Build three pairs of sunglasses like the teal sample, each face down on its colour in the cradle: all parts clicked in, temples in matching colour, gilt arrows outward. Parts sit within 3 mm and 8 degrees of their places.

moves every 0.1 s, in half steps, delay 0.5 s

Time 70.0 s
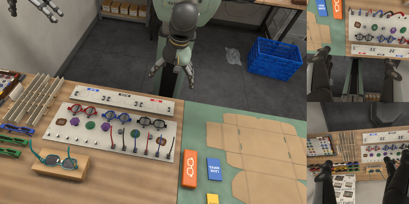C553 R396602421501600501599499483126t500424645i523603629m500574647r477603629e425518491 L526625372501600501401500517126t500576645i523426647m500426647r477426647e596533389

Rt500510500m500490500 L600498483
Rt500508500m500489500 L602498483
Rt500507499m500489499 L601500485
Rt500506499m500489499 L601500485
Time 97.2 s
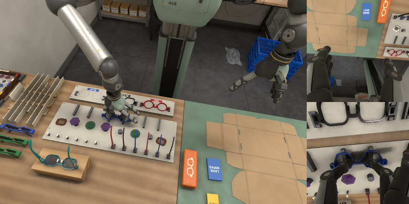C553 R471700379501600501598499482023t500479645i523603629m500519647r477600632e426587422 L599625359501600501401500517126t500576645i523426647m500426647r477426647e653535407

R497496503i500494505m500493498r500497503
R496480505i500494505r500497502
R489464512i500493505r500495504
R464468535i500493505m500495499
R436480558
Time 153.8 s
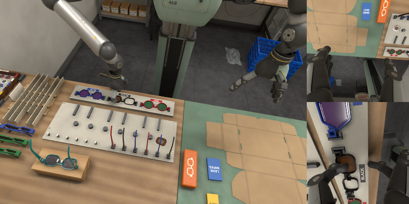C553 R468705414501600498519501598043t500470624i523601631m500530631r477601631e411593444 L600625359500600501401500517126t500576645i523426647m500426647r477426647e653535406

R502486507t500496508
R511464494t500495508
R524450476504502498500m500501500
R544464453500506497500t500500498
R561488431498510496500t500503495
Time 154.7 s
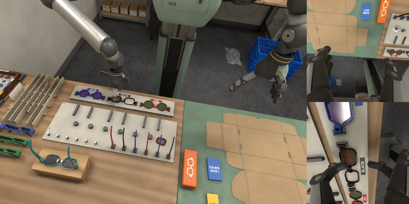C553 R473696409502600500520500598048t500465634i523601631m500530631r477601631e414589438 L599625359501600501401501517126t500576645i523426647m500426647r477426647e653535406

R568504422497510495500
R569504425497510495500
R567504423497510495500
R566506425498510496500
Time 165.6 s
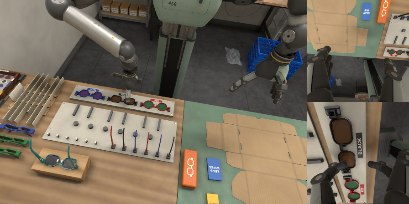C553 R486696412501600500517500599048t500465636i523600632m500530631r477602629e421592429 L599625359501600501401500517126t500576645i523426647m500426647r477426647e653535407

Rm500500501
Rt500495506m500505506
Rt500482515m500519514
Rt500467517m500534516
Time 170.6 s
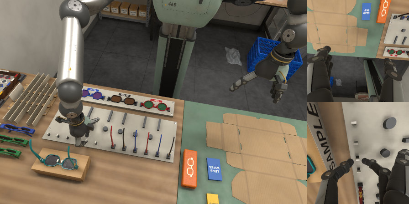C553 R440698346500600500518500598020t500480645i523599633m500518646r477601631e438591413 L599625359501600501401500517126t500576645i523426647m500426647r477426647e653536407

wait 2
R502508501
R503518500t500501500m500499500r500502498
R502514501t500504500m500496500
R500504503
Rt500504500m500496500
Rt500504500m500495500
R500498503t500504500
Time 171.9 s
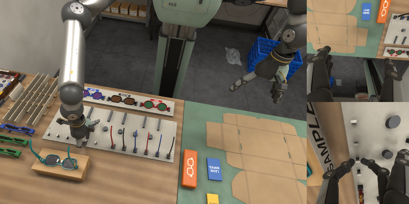C553 R440701346501600500518500598011t500484645i523598633m500513646r477600632e439593412 L599625359501600501401500517126t500576645i523426647m500426647r477426647e653536407

Ri500496503r500494505
Rt500508497i500495504r500494505
Ri500497502r500494504
Ri500498501r500495503
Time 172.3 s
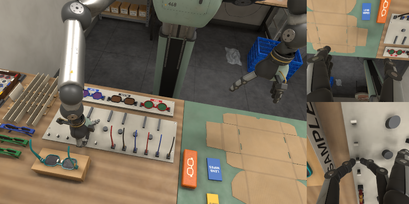C553 R440701346501600500518500598009t500486645i523598633m500512647r477600632e439593412 L599625359501600501401500517126t500576645i523426647m500426647r477426647e653536407

Rr500496502
Ri500497502r500494503
R500496503i500495503r500493504
R502482504r500493504
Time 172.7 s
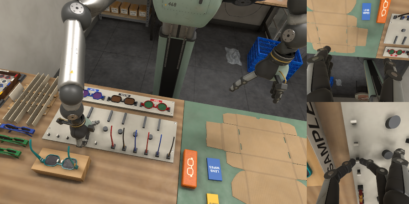C553 R440701346501600500518500598007t500486645i523591639m500511646r477592638e439593412 L599625359501600501401500517126t500576645i523426647m500426647r477426647e653536407

R508466507t500508497i500497501r500493503e494476500
R530462524i500498501e479472508
R554468542i500497501r500496501e469478518
R572484552i500496502e473488519
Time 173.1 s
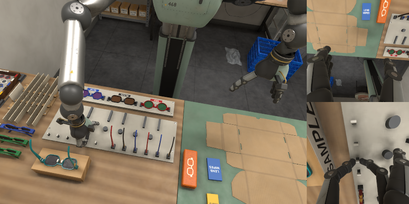C553 R440701346501600500518500598007t500486645i523588640m500511646r477587641e439593412 L599625359501600501401500517126t500576645i523426647m500426647r477426647e653536407

R579494556
R582500558i500497501
R582502558
R583500557i500498501
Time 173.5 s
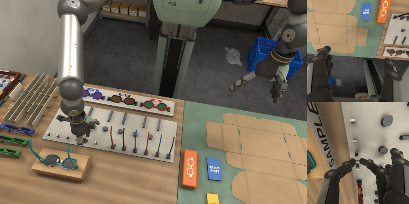C553 R444695349500600500518500598007t500486645i523584643m500511646r477579644e434587415 L599625358501600501401500517126t500576645i523426647m500426647r477426647e653535407

R582500558
R583502560
R582502558
R585502558
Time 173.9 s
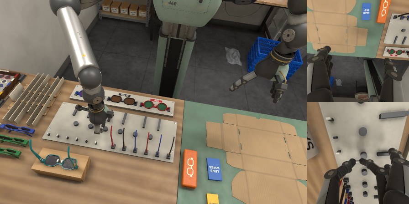C553 R462694361500600500518500598007t500486645i523579644m500511646r477577645e430587419 L599625359501600501401500517126t500576645i523426647m500426647r477426647e653535407

R583500557e531510477
R582500558e535510475
R582500558e538514475
R582502558e543510472
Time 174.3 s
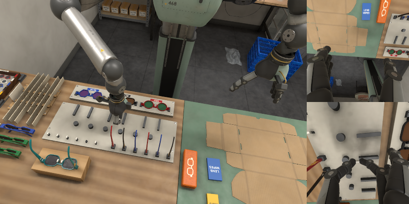C553 R480694373500600500518500598007t500486645i523578645m500511646r477577645e431590418 L599625359501600501401500517126t500576645i523426647m500426647r477426647e653535406

R576500553e554494465
R564500545e550494470
R548502534e536502481
R530510524
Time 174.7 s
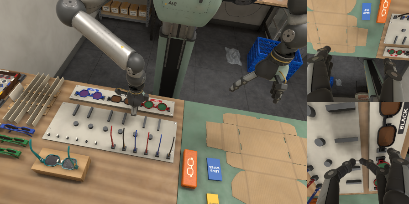C553 R498694386501600500518499598007t500486645i523578645m500511646r477577645e438592413 L599625359501600501401500517126t500576645i523426647m500426647r477426647e653535407

R514516515
R505512507
hold
hold
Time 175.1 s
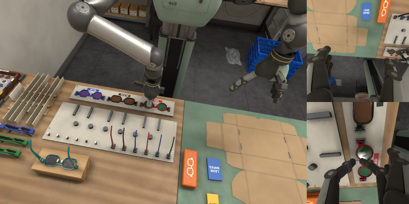C553 R515695397500600501518499598007t500486645i523578645m500511646r477577645e448592406 L600625359500600501401500517126t500576645i523426647m500426647r477426647e653535406

hold
hold
hold
hold
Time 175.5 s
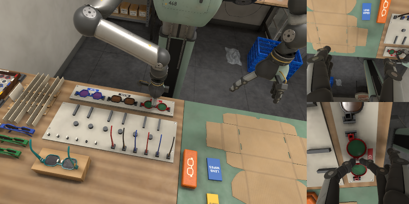C553 R517697399501600501518499598007t500486645i523578645m500511646r477577645e451594406 L599625359501600501401500517126t500576645i523426647m500426647r477426647e653535406

R497500500
hold
hold
hold
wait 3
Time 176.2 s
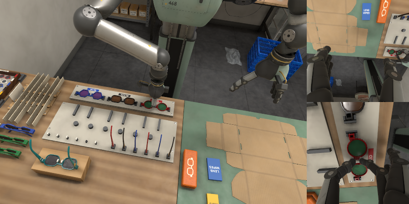C553 R517697399501600501518499598007t500486645i523578645m500511646r477577645e450594406 L600625359500600501401500517126t500576645i523426647m500426647r477426647e653535406

R498500506500502500500
hold
R498502506
R499504504
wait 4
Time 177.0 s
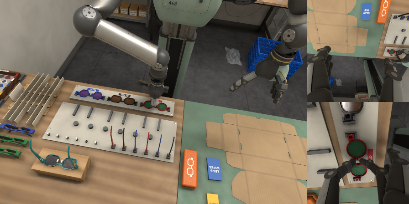C553 R517698399501600501519499598007t500486645i523578645m500511646r477577645e450594406 L600625359500600501401500517126t500576645i523426647m500426647r477426647e653535406

hold
Rt500504498m500494498
Rt500501500m500499500
Rt500499500m500501500
Rt500499500
Rt500499500m500501500
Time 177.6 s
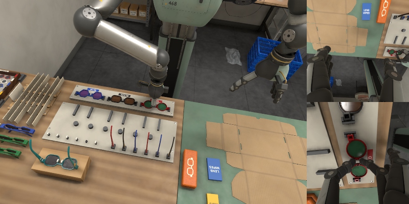C553 R517698399501600501519499598007t500486645i523578645m500511646r477577645e450595406 L600625359500600501401500517126t500576645i523426647m500426647r477426647e653535406

Rt500499500i500502499m500501500r500502499
Rt500497500i500503499m500504500r500503499
Rm500503500
Ri500508496r500508496
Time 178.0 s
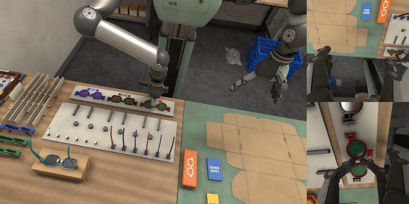C553 R517698399501600501519499598010t500485645i523578645m500513647r477577645e450595406 L600625359500600501401500517126t500576645i523426647m500426647r477426647e653535406

Rt500499500i500512493r500512493
R499496502i500515490m500501500r500514492
R499488502i500514490r500512493
R499482502i500509493r500509494
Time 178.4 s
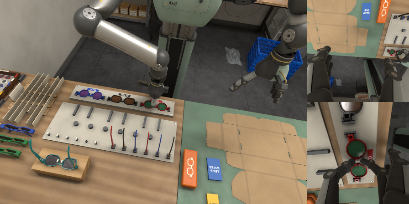C553 R517698399501600501519499598016t500482645i523581644m500516647r477580644e450595406 L600625359500600501401500517126t500576645i523426647m500426647r477426647e653535406

R499482504498498499500i500507494r500508494
R500484506
hold
Rr500502498
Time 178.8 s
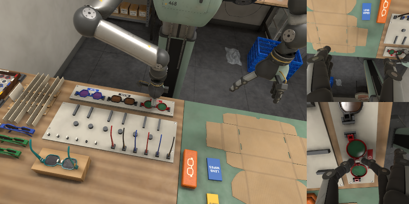C553 R517697399501600501519499598017t500482645i523595635m500516647r477594636e450594406 L600625359500600501401500517126t500576645i523426647m500426647r477426647e653535406

R499500502t500502500m500498500
Rt500505500m500495500
Rt500505500m500495500
Rt500505500m500494500
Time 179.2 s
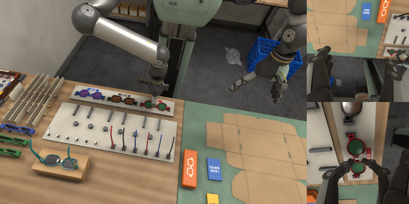C553 R517694400501600500518499598017t500482645i523602630m500517647r477602630e449592406 L600625359500600501401500517126t500576645i523426647m500426647r477426647e653535406

Rt500505500m500494500
Rt500505500m500494500
Rt500505500m500494500
Rt500505500
Rt500502499m500496498
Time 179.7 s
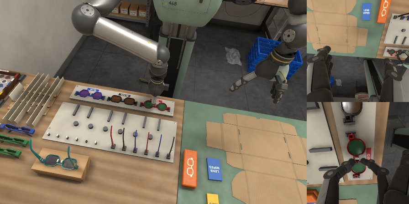C553 R517695400501600501518499598008t500486645i523602629m500512647r477603629e449592406 L600625359500600501401500517126t500576645i523426647m500426647r477426647e653535406

R499506502t500506498i500497502m500490496r500497503
R499514502i500494505r500494505
R500518503t500504499i500494505m500494498r500494505
R497522503t500507497i500494504m500489495r500495504
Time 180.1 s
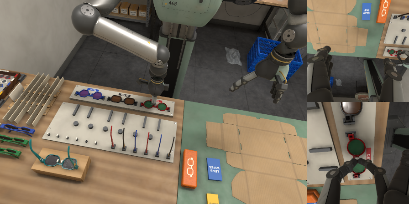C553 R517695400501600501518499598000t500491645i523602629m500506647r477603629e449593406 L600625359500600501401500517126t500576645i523426647m500426647r477426647e653535406

R497522503t500511495i500494505m500484493r500494505
Rt500512495i500493505m500484493r500494505
Ri500493504r500493505
Ri500493504r500496503
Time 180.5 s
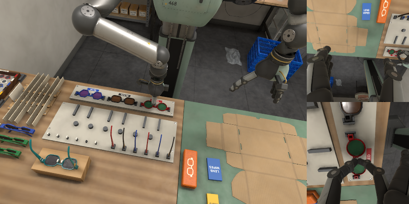C553 R517696400501600500518500598000t500491645i523598633m500504646r477598633e449593406 L600625359500600501401500517126t500576645i523426647m500426647r477426647e653535406

Rt500511495i500495503
R497514503t500506497i500502499m500491496r500503498
R497508503503502500500t500496499i500509494m500504500r500506496
R499504502t500490500i500515490m500513501r500511491
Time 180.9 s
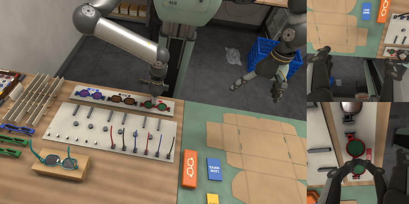C553 R517696400501600500518500598000t500492645i523590639m500504645r477592638e449594406 L600625359500600501401500517126t500576645i523426647m500426647r477426647e653535406

R499494502502500501500t500490501i500514490m500513502
R499476504t500491501m500513503r500508493
R494460500r500506494e497456495
R470462479t500498500m500502500r500504496e483444501
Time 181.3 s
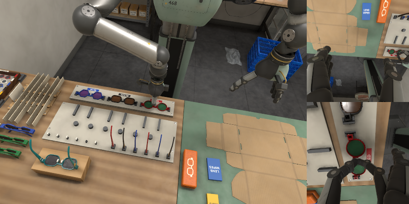C553 R517696400501600500518500598000t500492644i523587640m500504645r477591638e449594406 L600625359500600501401500517126t500576645i523426647m500426647r477426647e653535406

R443470456r500503498e464450514
R424484438
R416496432r500504496
R413502432r500502498
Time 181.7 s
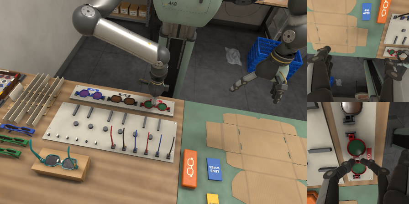C553 R517693399501600501518498598017t500482645i523602630m500516646r477599633e449589406 L600625358501600501401500517126t500576645i523426647m500426647r477426647e653535407

R415502433
R416500435e476504516
R416500432
R416500432
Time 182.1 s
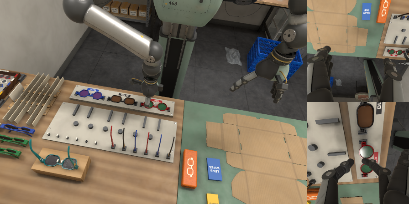C553 R504688389501600501518498598019t500481645i523602630m500517646r477601631e440582410 L600625359500600501401500517126t500576645i523426647m500426647r477426647e653535406

R415500431
R418500433
R418500433
R425502440
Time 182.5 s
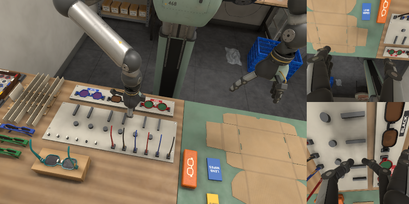C553 R485689373501600502518498598019t500481645i523602630m500517646r477602629e434582414 L599625359501600501401500517126t500576645i523426647m500426647r477426647e653536407

R430504444
R444514454
R460530467
R478538483
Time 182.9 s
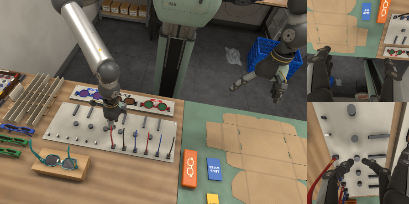C553 R467689357501600501518498598019t500481645i523602630m500517646r477602629e435582414 L599625359501600501401500517126t500576645i523426647m500426647r477426647e653535407

R491536495
R497522500
hold
hold
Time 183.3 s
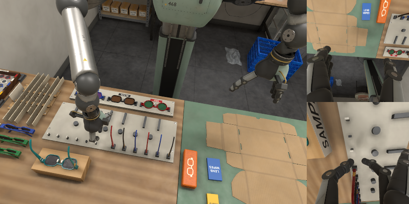C553 R453692346501600501518498598019t500481645i523602630m500517646r477602629e441585410 L599625359501600501401500517126t500576645i523426647m500426647r477426647e653535407

hold
R500498503
hold
hold
